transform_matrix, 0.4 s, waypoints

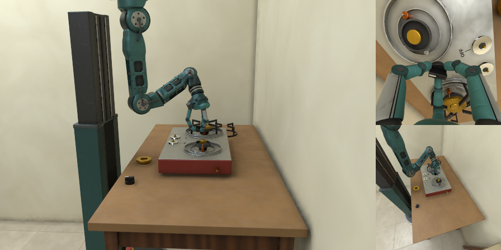R 333 83 154, 1 -1 -100, -65 76 -1, 30, tips 0 -24 151, 18 11 152, -21 12 152. Base. Camera 512 -1332 527, -16 96 -24, 99 16 -1
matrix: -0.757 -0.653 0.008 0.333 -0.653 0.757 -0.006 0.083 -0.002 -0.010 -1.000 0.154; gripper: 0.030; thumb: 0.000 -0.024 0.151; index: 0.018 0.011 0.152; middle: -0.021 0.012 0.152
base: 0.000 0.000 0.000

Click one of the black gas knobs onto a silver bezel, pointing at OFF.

matrix: -0.530 -0.848 0.003 0.279 -0.848 0.530 0.002 0.119 -0.003 -0.001 -1.000 0.152; gripper: 0.014; thumb: 0.000 -0.001 0.139; index: -0.014 -0.005 0.130; middle: 0.012 -0.006 0.129
